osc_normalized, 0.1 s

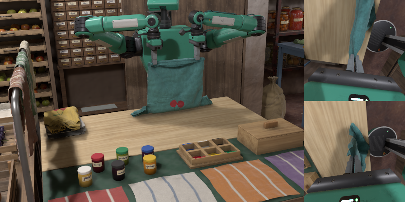R 495 -158 1065, -1 0 -100, -99 -12 1, 4. L 467 77 1065, -1 1 -100, -99 -11 1, 4. Base. Camera 2259 -485 1462, -93 16 -32, 18 98 -4

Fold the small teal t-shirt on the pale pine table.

[0.050, 0.006, 0.001, 0.000, 0.000, 0.000, 0.91, 0.043, -0.002, -0.004, 0.000, 0.000, 0.000, 0.89, 0.000, 0.000, 0.000]
